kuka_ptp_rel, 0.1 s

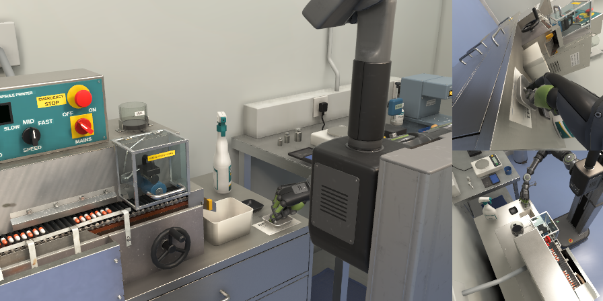R joints 63 87 89 111 -41 -24 -97, 453 -184 11, 39 12 -91, 32 91 26, 0, tips 23 68 101, 25 83 113, 6 50 71, -12 46 64, -26 44 58. Torso joints 760. Camera -482 719 671, 76 -57 -33, -60 -80 -1

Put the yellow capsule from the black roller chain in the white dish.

; hold
